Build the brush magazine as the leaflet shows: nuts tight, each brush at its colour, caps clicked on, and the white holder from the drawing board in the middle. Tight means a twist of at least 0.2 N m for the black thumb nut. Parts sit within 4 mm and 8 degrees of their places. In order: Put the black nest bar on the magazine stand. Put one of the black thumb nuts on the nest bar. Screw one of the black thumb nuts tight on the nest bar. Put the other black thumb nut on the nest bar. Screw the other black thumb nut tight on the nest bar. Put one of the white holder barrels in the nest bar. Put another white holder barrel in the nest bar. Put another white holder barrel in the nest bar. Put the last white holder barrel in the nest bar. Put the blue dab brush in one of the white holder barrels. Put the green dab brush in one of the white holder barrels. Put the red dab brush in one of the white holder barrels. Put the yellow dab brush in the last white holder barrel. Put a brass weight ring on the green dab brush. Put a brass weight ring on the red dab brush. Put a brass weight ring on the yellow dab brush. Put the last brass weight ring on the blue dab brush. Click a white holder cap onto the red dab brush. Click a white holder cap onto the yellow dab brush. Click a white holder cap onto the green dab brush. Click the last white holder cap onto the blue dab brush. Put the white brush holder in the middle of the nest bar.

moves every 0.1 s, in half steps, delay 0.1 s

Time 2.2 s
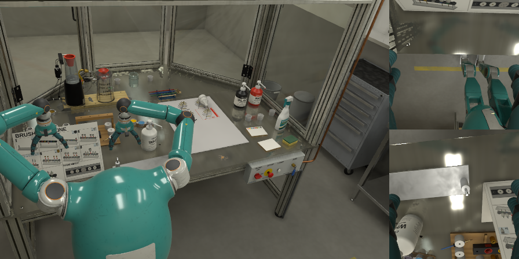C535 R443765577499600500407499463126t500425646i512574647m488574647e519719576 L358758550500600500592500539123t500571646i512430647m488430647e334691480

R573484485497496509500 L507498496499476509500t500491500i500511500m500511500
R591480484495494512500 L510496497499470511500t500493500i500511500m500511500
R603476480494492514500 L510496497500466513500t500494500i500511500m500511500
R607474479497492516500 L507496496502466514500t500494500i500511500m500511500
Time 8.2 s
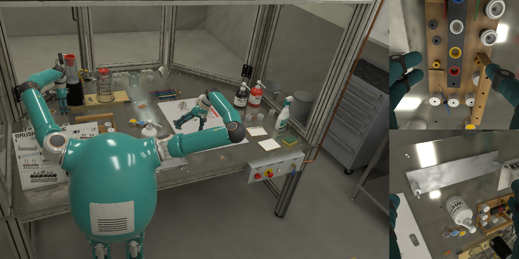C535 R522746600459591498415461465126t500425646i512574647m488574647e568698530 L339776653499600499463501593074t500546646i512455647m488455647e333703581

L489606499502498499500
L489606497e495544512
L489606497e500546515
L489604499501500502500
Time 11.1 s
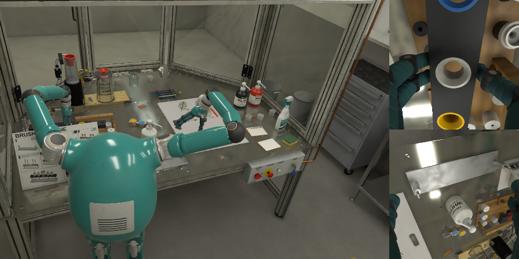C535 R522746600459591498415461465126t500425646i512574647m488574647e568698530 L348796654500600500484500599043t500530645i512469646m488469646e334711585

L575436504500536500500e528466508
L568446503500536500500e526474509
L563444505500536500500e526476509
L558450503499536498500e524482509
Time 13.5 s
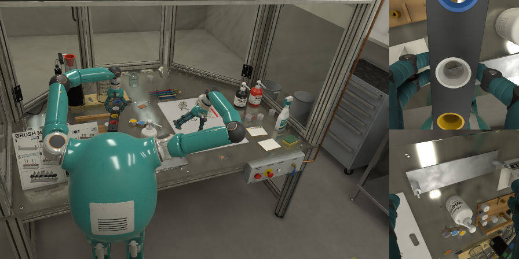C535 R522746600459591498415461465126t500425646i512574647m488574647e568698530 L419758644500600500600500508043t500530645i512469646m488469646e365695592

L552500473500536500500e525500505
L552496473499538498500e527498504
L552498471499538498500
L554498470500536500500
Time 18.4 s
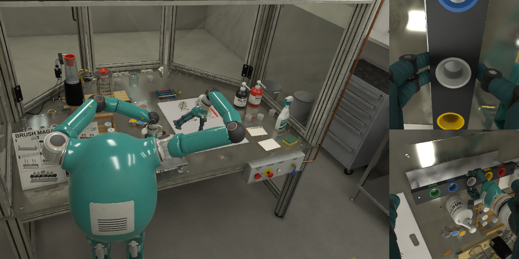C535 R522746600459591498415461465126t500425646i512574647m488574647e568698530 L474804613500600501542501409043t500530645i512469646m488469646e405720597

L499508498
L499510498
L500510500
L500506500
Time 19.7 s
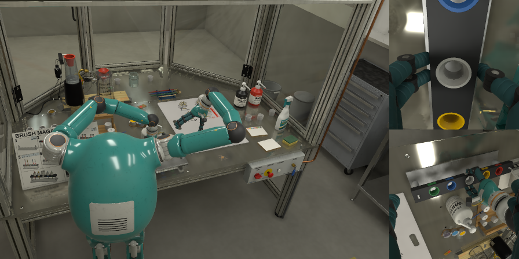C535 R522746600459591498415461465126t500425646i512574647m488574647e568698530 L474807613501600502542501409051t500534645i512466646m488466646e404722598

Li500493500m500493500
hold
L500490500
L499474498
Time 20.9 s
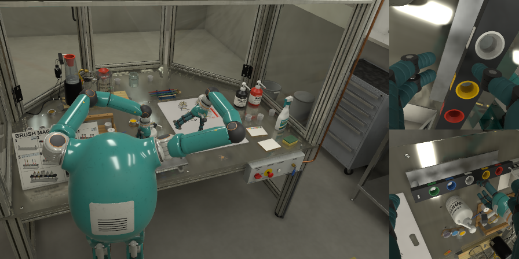C535 R522746600459591498415461465126t500425646i512574647m488574647e568698530 L459798620499600501570502429039t500528645i512472646m488472646e393714599

L449502525499464504500t500486497i500511498m500511498e471488501
L447502525499464504500t500503502i500498501m500498501e473488500
L447502525499462504500t500504501i500498501m500498501
L447502525499462504500
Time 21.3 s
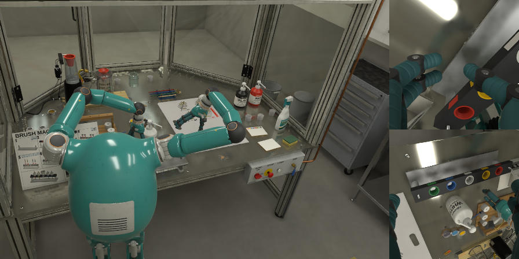C535 R522746600459591498415461465126t500425646i512574647m488574647e568698530 L448798625496600499587504451030t500523645i512476646m488476646e386712599

L449502525501464504500t500504501
L450502527502464506500
L450502527502464506500
L447502525502464506500
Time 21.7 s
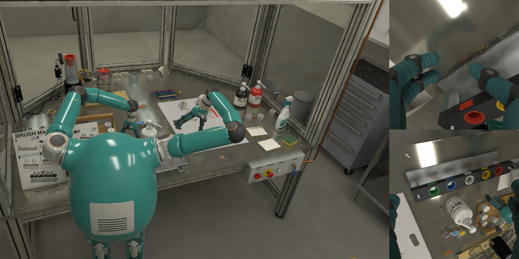C535 R522746600459591498415461465126t500425646i512574647m488574647e568698530 L436799631492600499597507477035t500527646i512474647m488474646e380711600

L447500525501462504500
L447500525501462504500
L449502525502464506500
L449502525502464506500
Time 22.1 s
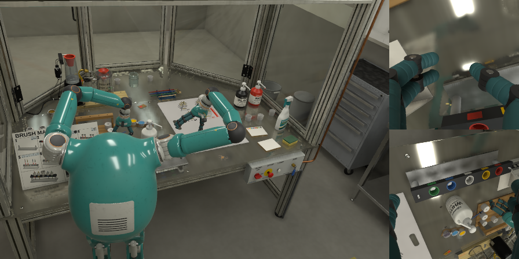C535 R522746600459591498415461465126t500425646i512574647m488574647e568698530 L426799635490600497600510502036t500527646i512474647m488474646e375711599

L447502523504464505500
L442502521504464505500
L435506514503464503500e466490492
L425508507504464501500
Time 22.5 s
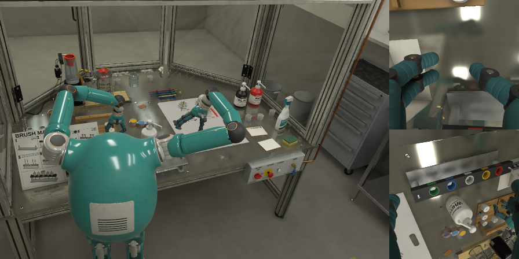C535 R522746600459591498415461465126t500425646i512574647m488574647e568698530 L412800640488599496594513533036t500527646i512474647m488474646e368710598

L416508501506464498500
L410510495506462498500
L407510492505462496500
L405512491505464496500
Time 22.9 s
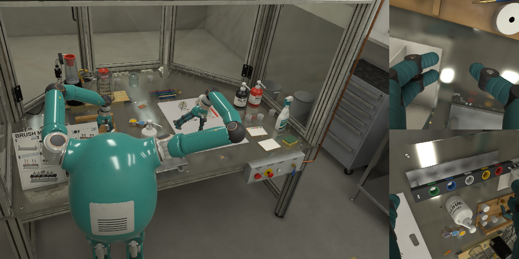C535 R522746600459591498415461465126t500425646i512574647m488574647e568698530 L392802640491600498581509558036t500527646i512474647m488474646e353708594

L407512490505464496500
L407512490503464497500e439494467
L405510492503464497500e443496466
L406510494503464495500e442500464
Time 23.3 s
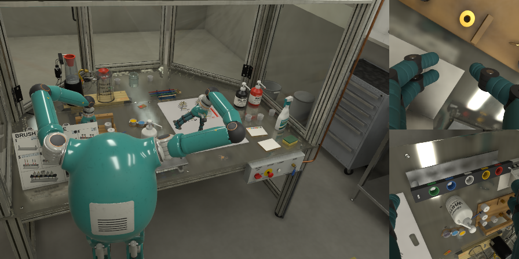C535 R522746600459591498415461465126t500425646i512574647m488574647e568698530 L372804638494600499562505578036t500527646i512474647m488474647e338707586

L405510492503464495500
L407512490503462497500
L413510492503466497500
L422508493503470495500
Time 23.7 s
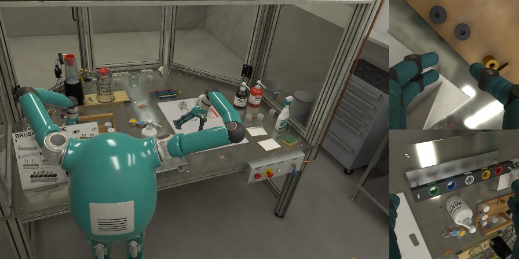C535 R522746600459591498415461465126t500425646i512574647m488574647e568698530 L354807636497600500541501591036t500527646i512474647m488474646e329708580

L440506496501476497500
L461506498500486500500
L481504500500494500500
L494500500
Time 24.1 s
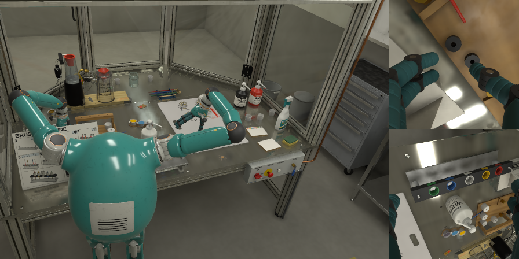C535 R522746600459591498415461465126t500425646i512574647m488574647e568698530 L342808635499600500527500596036t500527646i512474647m488474646e323710575

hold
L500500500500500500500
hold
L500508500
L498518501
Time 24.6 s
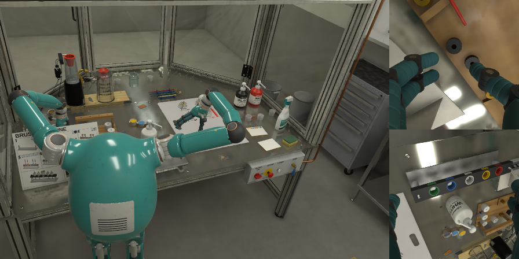C535 R522746600459591498415461465126t500425646i512574647m488574647e568698530 L342808635500600500526500596036t500527646i512474647m488474647e323710575

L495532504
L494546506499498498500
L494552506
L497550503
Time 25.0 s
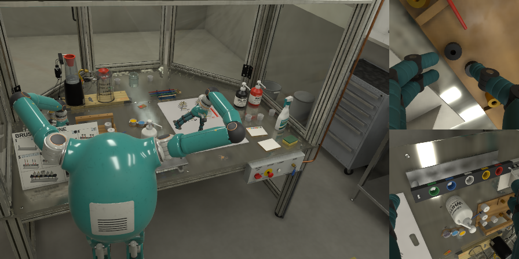C535 R522746600459591498415461465126t500425646i512574647m488574647e568698530 L341816636500600500526500597036t500527646i512474647m488474647e323716578

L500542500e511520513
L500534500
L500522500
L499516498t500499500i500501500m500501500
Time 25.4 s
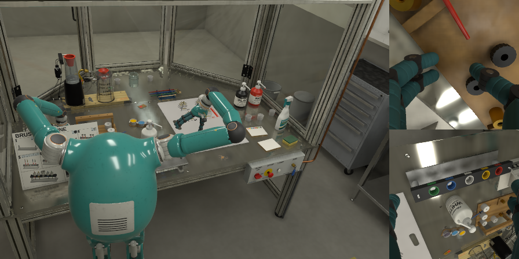C535 R522746600459591498415461465126t500425646i512574647m488574647e568698530 L341825636500600500526500597036t500527646i512474647m488474647e325721580

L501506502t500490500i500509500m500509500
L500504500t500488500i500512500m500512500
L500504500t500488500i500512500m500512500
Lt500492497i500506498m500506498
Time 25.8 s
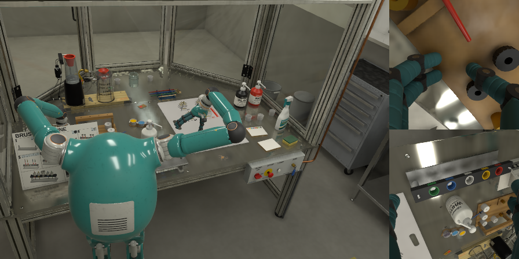C535 R522746600459591498415461465126t500425646i512574647m488574647e568698530 L341826636500600500526500597023t500520646i512480647m488480647e325721580

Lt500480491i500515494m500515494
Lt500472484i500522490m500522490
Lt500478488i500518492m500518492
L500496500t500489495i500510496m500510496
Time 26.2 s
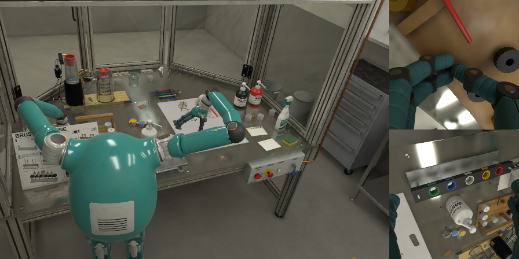C535 R522746600459591498415461465126t500425646i512574647m488574647e568698530 L341827636500600500526500597000t500500638i512496642m488496642e325721580

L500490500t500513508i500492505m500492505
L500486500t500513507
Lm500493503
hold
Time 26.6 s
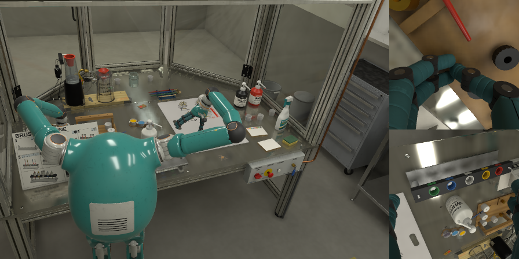C535 R522746600459591498415461465126t500425646i512574647m488574647e568698530 L341825636500600500526500597000t500507644i512491645m488492646e325720580

hold
L497486505t500506500i500494500m500494500
L495472512t500514500i500486500m500486500
L492448521500498500500
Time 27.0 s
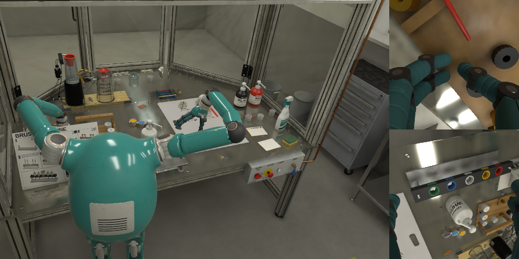C535 R522746600459591498415461465126t500425646i512574647m488574647e568698530 L340822637500600500526500597012t500515645i512486647m488486646e325719579

L489430531501496502500i500490500m500490500
L487416538501494502500t500504500
L488420542500494500500
L499454542500492500500
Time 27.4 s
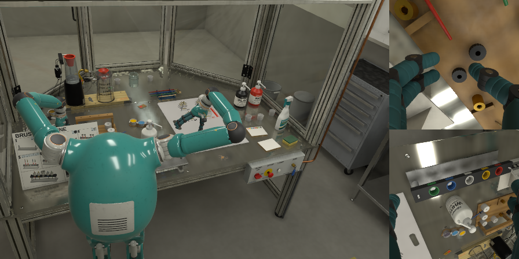C535 R522746600459591498415461465126t500425646i512574647m488574647e568698530 L338807644500600501522499598035t500526645i512474647m488474646e326713579

L510494539500490500500
L514516529498490501500
L510520518
L507514508500498500500
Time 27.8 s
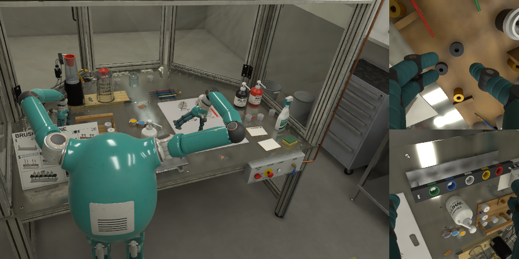C535 R522746600459591498415461465126t500425646i512574647m488574647e568698530 L340805651500600500516500599036t500527646i512474647m488474646e331717584

hold
hold
hold
hold
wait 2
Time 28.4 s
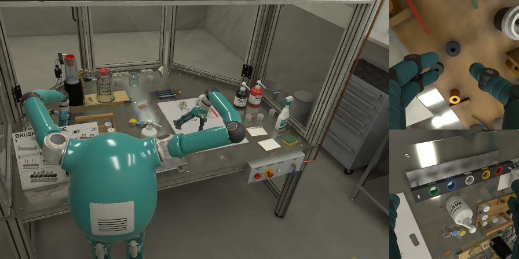C535 R522746600459591498415461465126t500425646i512574647m488574647e568698530 L340806652500600500515500599036t500527646i512474647m488474646e331717584

L500502500
hold
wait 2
L500512500
L500526500
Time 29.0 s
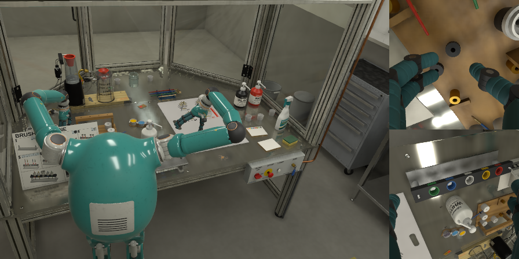C535 R522746600459591498415461465126t500425646i512574647m488574647e568698530 L340807652500600500515500599036t500527646i512474647m488474646e331718585

L502544499
L503554503502498499500
L503556501
L500550500
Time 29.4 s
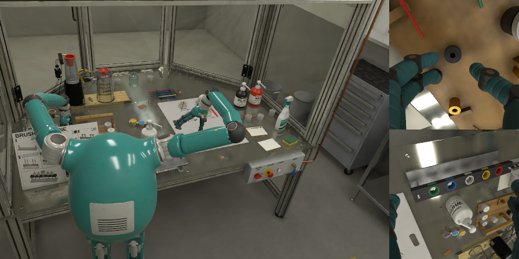C535 R522746600459591498415461465126t500425646i512574647m488574647e568698530 L340815652500600500515500599036t500527646i512474647m488474646e332723586

L500540500
L500532500
L500520500
L500512500t500496500i500504500m500504500
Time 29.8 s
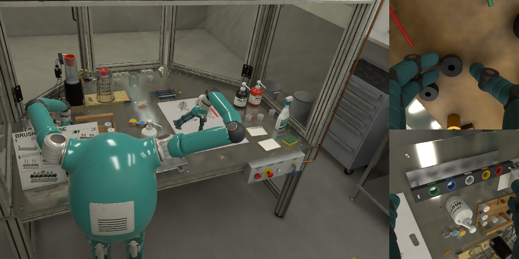C535 R522746600459591498415461465126t500425646i512574647m488574647e568698530 L340825652500600500515500599036t500527646i512474647m488474646e333729588

L501506502t500488500i500512500m500512500
L500504500t500488500i500512500
Lt500495500i500505500m500505500
Lt500492497i500506498m500506498
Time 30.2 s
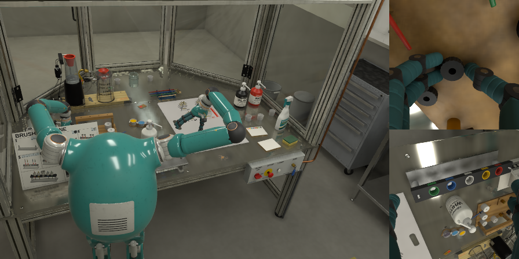C535 R522746600459591498415461465126t500425646i512574647m488574647e568698530 L340826652500600501515499599019t500518646i512482647m488482647e334730588

Lt500480490i500513494m500515493
Lt500470483i500522490m500524489
Lt500478488i500516493m500518492
L500502500t500494498i500505499m500505499
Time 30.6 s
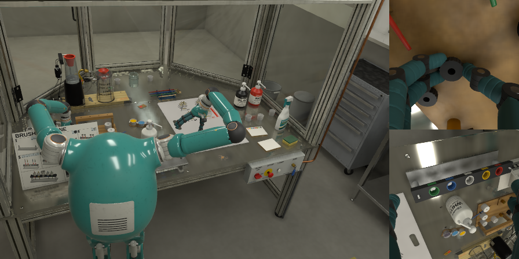C535 R522746600459591498415461465126t500425646i512574647m488574647e568698530 L340826652500600500515500599015t500516644i512484646m488483646e334730588

Lt500503502i500499501m500498501
Lt500504502i500497501m500496501
Lt500505501i500496501m500495501
Lt500504500i500496500
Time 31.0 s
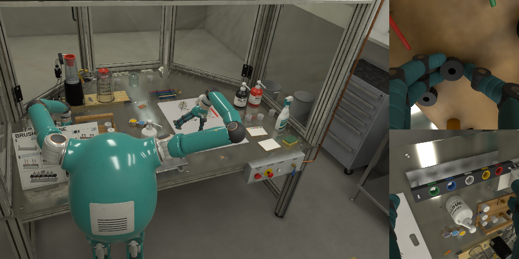C535 R522746600459591498415461465126t500425646i512574647m488574647e568698530 L340826652500600501515499599019t500518645i512482646m488481646e334730588

Lm500497500
Lt500503500i500497500m500497500
Li500497500m500496500
hold
Lt500498501i500502501m500502501
Lt500496501i500509501m500510501
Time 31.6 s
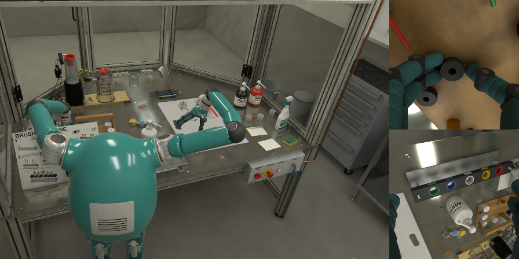C535 R522746600459591498415461465126t500425646i512574647m488574647e568698530 L340826652500600501515499599026t500521645i512479646m488478646e334730588

hold
Lt500494500i500505500m500506500
Lt500493497i500504498m500504498
Lt500481491i500512494m500513494
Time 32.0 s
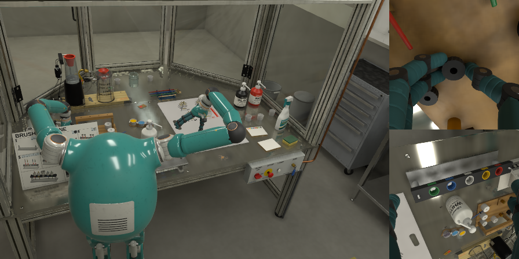C535 R522746600459591498415461465126t500425646i512574647m488574647e568698530 L340826652500600501515499599018t500519646i512484647m488483647e334730588

L500506500t500472485i500521490m500522490
Lt500471484i500524489m500524489
Lt500470484i500525489m500525489
Lt500471484
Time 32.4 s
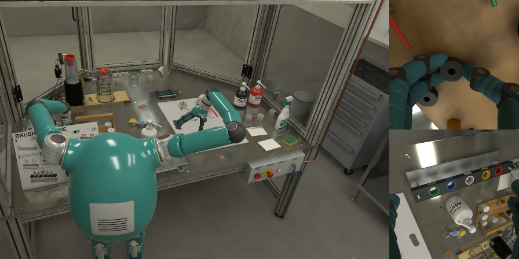C535 R522746600459591498415461465126t500425646i512574647m488574647e568698530 L340826652500600500515500599014t500515644i512484646m488484646e334730588

hold
hold
L500496500e503492501
L500484500e502484499
L503464501e496472495
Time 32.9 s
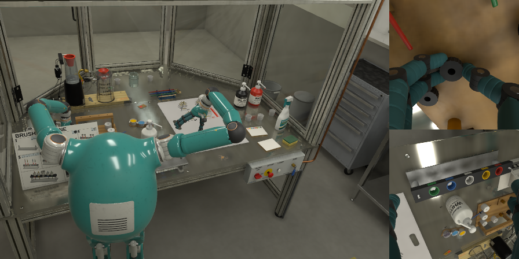C535 R522746600459591498415461465126t500425646i512574647m488574647e568698530 L340825652500600500515500599014t500515644i512484646m488484646e334729588

L510450497
L539452492
L569460486
L592472479498500501500
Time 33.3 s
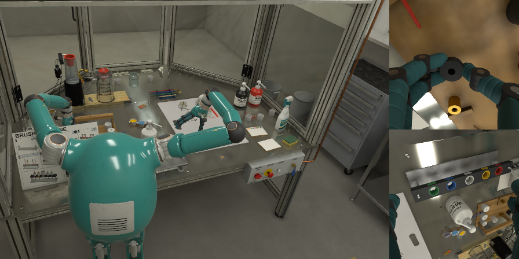C535 R522746600459591498415461465126t500425646i512574647m488574647e568698530 L349815651500600501515499599014t500515644i512484646m488484646e334719587

L602476478
L606476477
L606476477498498501500e545464517
L606476477e552466519
